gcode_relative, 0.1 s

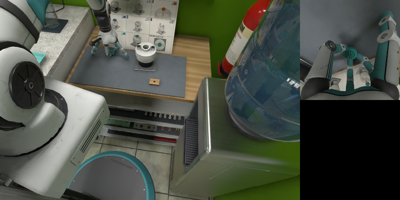R 646 210 28, 0 0 -100, 96 29 0, 33, tips 0 -23 146, 99 -32 140, 14 20 146, -14 21 146, -98 -32 141. Base. Camera 2 -266 704, 52 19 -83, 36 -93 2

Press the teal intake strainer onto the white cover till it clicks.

G91 G1 X0.0 Y0.0 Z6.0 A0.0 B0.0 C0.0 S18.1
M100 (index) -3.0 0.7 2.2
M100 (little) 3.6 0.4 3.0
